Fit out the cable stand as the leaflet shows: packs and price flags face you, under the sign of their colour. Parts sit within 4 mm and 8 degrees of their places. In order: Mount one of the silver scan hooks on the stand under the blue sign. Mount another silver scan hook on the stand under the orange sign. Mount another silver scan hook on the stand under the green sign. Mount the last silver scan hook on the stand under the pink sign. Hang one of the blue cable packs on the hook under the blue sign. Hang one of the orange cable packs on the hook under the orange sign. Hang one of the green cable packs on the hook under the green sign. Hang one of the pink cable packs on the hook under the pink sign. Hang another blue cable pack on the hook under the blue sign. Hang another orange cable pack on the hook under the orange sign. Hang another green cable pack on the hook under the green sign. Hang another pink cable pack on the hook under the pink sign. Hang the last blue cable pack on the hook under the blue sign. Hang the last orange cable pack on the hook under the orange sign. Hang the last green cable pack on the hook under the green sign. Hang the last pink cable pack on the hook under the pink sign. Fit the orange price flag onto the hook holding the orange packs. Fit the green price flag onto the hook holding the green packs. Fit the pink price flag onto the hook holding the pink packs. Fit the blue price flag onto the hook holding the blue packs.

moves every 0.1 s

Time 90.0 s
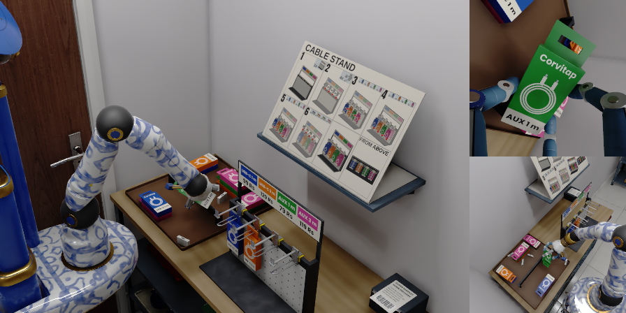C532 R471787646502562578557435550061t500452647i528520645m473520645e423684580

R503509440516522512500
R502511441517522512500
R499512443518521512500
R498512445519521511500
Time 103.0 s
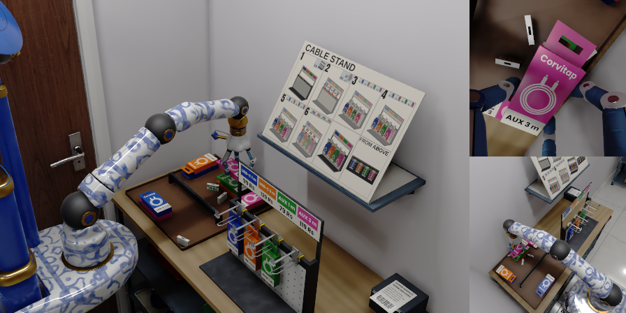C532 R503793692499600505579497561064t500452647i530520646m471520646e444716634

R483495463522501504500i500489498m499489498
R478496457524503504500
R472497453524505504500
R469497451522506504500
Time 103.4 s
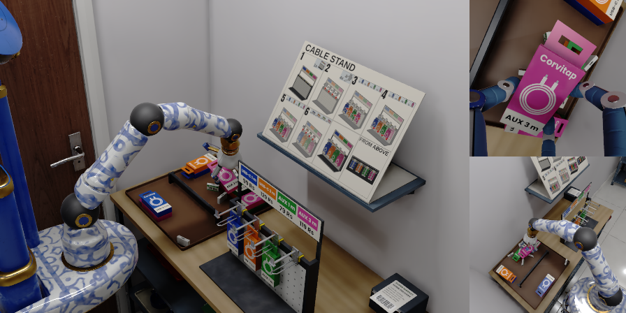C532 R494791675496592538583481553063t500452647i530519645m470519645e438695608

R467497450520507505500
R465498450518509506500
R465500450516510508500
R465501451515510510500
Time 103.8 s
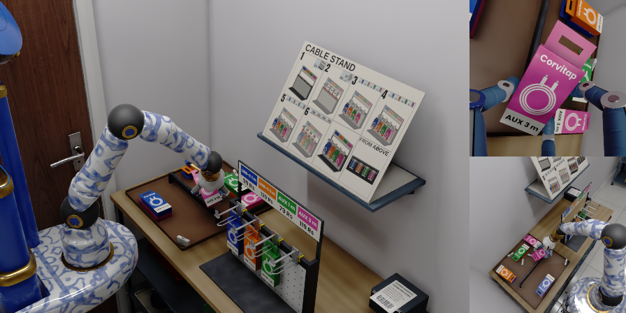C532 R479790654497578562590476535063t500452647i530519645m470519645e428686587

R466504450516511512500
R467507449518512513500
R470508448521513513500
R473507448522514513500
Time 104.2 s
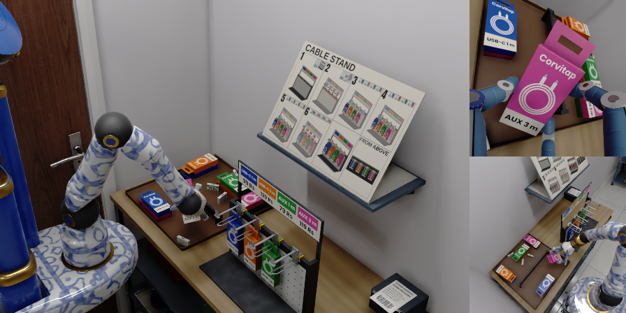C532 R465791633499558581598486511063t500451647i530519645m470519645e424685572

R479508446522516512500
R485510444520518510500
R493513443516519508500
R500514443512518505500
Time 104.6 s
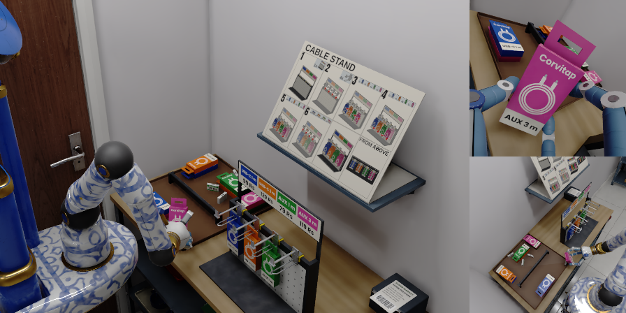C532 R459795609517533593598501482064t500451647i530519645m470519645e426695550

R507511444509517502500
R513507445506516500500
R519503447504515498500
R523501447503514497500
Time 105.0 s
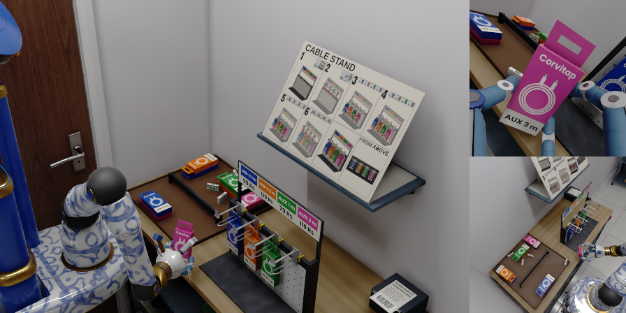C532 R465797586539524589591504459064t500451647i530519645m470519645e423703537

R526500448502514497500
R529499449502513497500e493513483
R532498452503513496500
R535497454503513496500
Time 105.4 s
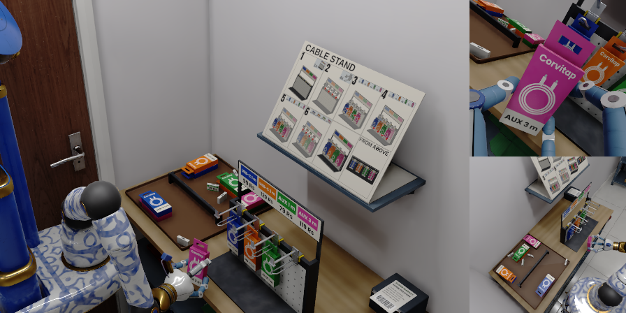C532 R478797564556518581582502443064t500451647i530519645m470519645e421709529

R539497456503512496500
R541495457503512495500
R543494459503512495500t500517497i501490499m499491500
R545493462504511494500
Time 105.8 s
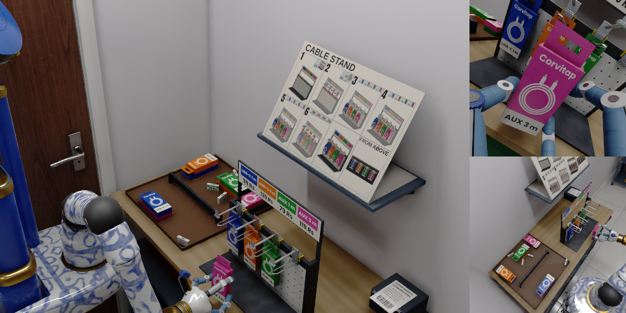C532 R497795545569511572572500431064t500451647i530519645m470519645e423716525

R548493466504510494500
R549492469504510494500
R545492474504509495500
R538493480504507495500
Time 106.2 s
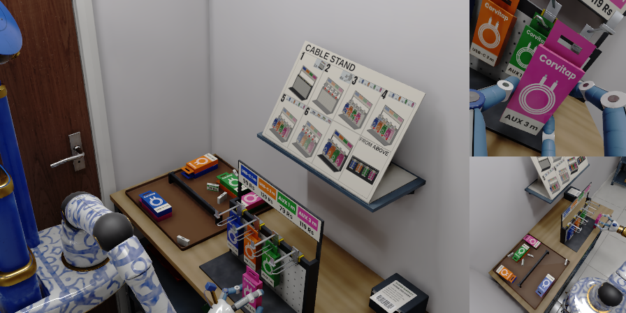C532 R517792531577501563563500423064t500451647i530519645m470519646e428727522

R522496488502505497500
R508498496
hold
hold
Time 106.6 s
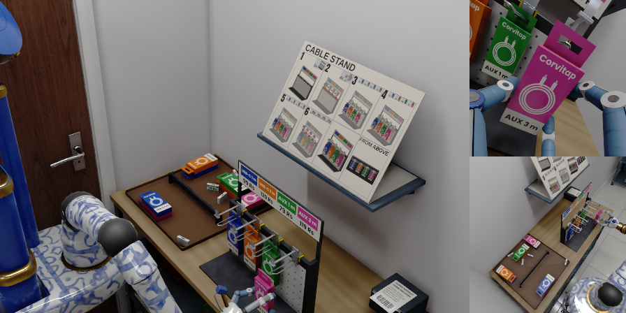C532 R523791528580498560560500420064t500451647i530519645m470519646e430730521

hold
hold
R499500501
hold
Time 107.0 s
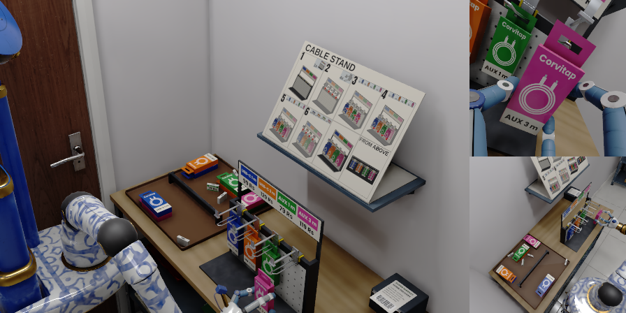C532 R523791529580498560560499420064t500451647i530519645m470519646e430729521

hold
hold
R505499503
R510498505500501501500
R510499505
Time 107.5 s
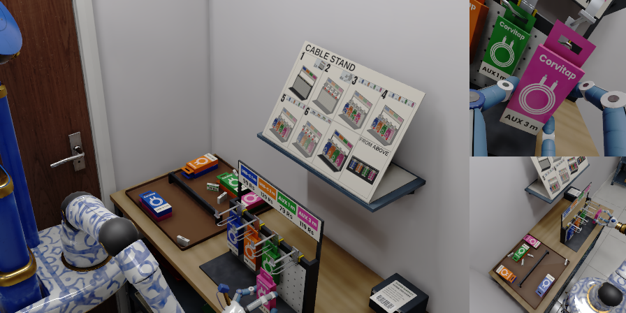C532 R525791530580499560560500420064t500451647i530519645m470519646e431729522

R508499505
R508500505
R509500506
R512500509
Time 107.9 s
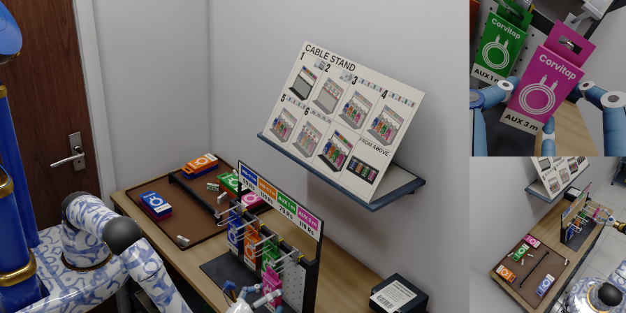C532 R529791532580499559559500420064t500451647i530519645m470519646e433730523

R515501512
R517501514
R518499513
R518498513
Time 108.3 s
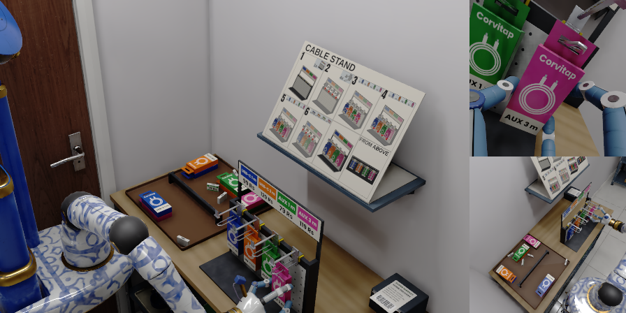C532 R536791537580499559559500420064t500451647i530519645m470519646e437731525

R516499513
R511501509
R506501504
R502500501
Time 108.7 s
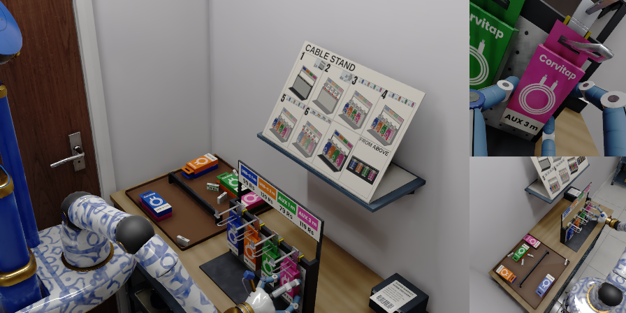C532 R541791541580499559559500420064t500451647i530519645m470519646e440732527

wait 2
R500500500
Rt500513498i501493500m500493499
Rt500504500i500498500m500498500
Rt500499500i501500500m499500500
R500500500t500499500i501500500m498500500
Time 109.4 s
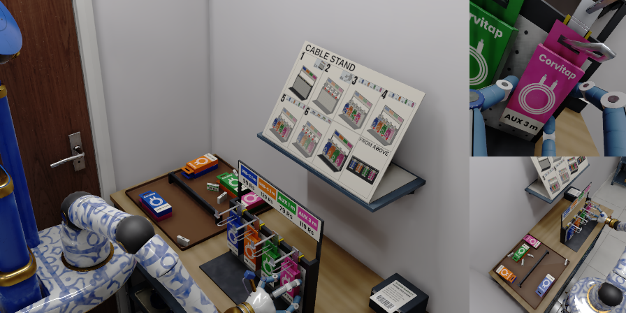C532 R541791542580499559559500420066t500449647i530520646m470520646e440732527

Rt500499500i502501500m497501500
Rt500499500i503501500m497501500
Rt500495500i508503500m492503500
Rt500494499i515506500m488505500
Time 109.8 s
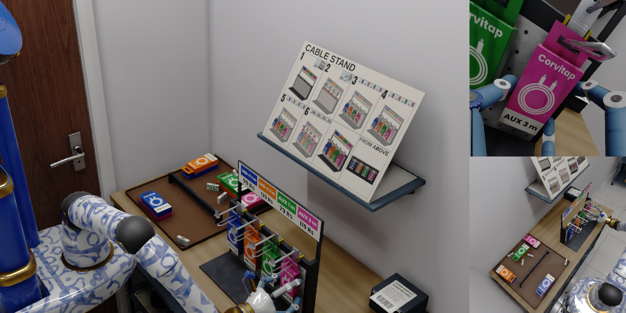C532 R541791542580499559559500420075t500446647i534522646m465522646e440732527

Rt500496500i512504501
Rt500501500i507503501
R493500495t500503500
R481500486t500502500i503501500m497502501
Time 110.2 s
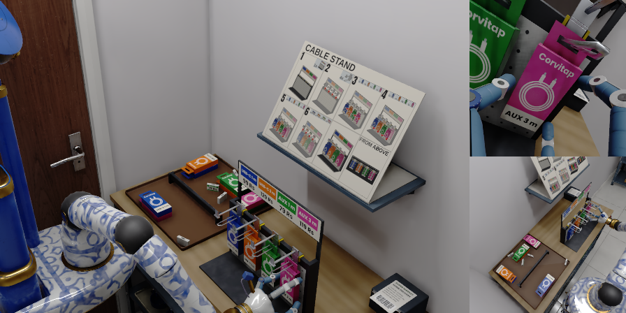C532 R539791540581499559559500419088t500445647i544526647m456525646e439732527

R468500482500498501500t500499500i505502500m495503501
R458502483500497502500
R454504497500494505500
R454506520500489509500i501501500
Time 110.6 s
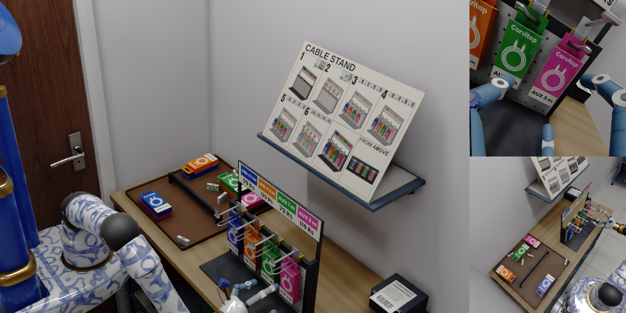C532 R521793536577504564564503423096t500444647i548528647m452528647e431727524

R456507535499486511500
R458506540499486512500
R459505542499485512500
R460504543498484512500
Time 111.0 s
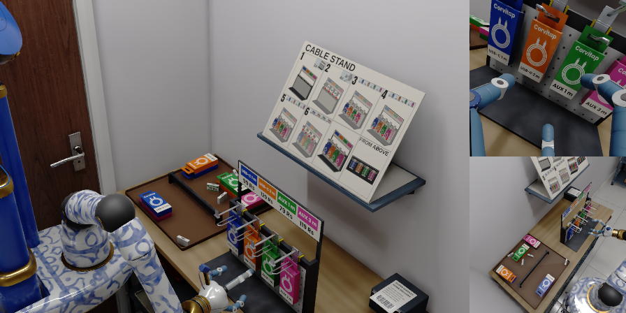C532 R502795554561517578576514437096t500444647i548528647m452528647e429716529

R461503543498484511500
R461502545498484511500
R463502545497484511500
R464501546497483511500
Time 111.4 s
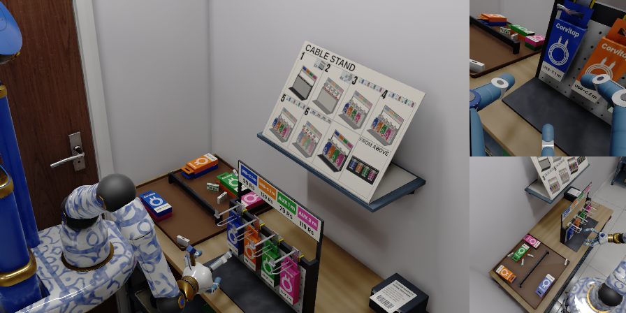C532 R484797574539528588585525454096t500444647i548528647m452528647e429707537

R465501547496482510500
R466501547495482509500
R467499548493481509500
R468497549491480508500
